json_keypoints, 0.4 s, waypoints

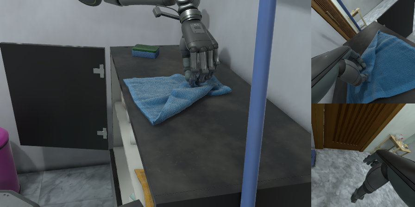R 688 -495 870, 0 0 -100, 100 0 0, 114, tips 18 -13 147, 25 124 148, 5 125 149, -15 125 145, -33 123 122. L 578 500 834, 4 -4 -100, -71 71 -5, 22, tips 18 -39 147, 25 -79 149, 5 -78 149, -15 -75 145, -33 -78 130. Camera 856 -268 1162, -40 79 -46, 88 47 4
{"right": {"points": [688.0, -495.0, 990.2, 620.6, -494.9, 870.4, 754.8, -494.9, 870.0], "thumb": [17.7, -12.6, 147.0], "index": [25.1, 124.1, 148.4], "middle": [4.7, 124.6, 149.1], "ring": [-14.9, 125.1, 144.7], "little": [-33.4, 122.9, 122.4]}, "left": {"points": [574.1, 505.1, 954.2, 563.6, 515.2, 833.3, 593.3, 485.6, 835.5], "thumb": [17.9, -39.1, 147.4], "index": [24.6, -79.4, 148.6], "middle": [4.6, -78.2, 148.7], "ring": [-14.5, -75.2, 144.5], "little": [-33.2, -77.7, 129.7]}}

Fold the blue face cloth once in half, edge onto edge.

{"right": {"points": [687.6, -495.1, 990.3, 620.3, -495.0, 870.4, 754.5, -495.0, 870.3]}, "left": {"points": [570.8, 504.6, 972.5, 561.4, 513.4, 851.7, 588.9, 486.0, 853.7], "thumb": [17.8, -38.2, 148.1], "index": [24.6, -75.4, 149.4], "middle": [4.6, -74.4, 149.7], "ring": [-14.5, -73.2, 144.5], "little": [-33.1, -74.7, 129.7]}}
